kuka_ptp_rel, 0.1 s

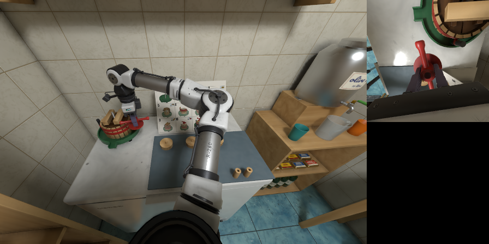R joints 32 107 -83 94 108 -96 -34, 734 156 164, -1 -1 -100, 99 14 -1, 30. Torso joints 602. Base. Head -8 41. Camera 254 -12 552, 75 -11 -65, -14 -99 0

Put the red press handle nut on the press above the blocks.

PTP_REL {A1 -4.37, A2 0.44, A3 -0.88, A4 -4.63, A5 -0.33, A6 -0.46, A7 -0.87}
GRIP(0.0)
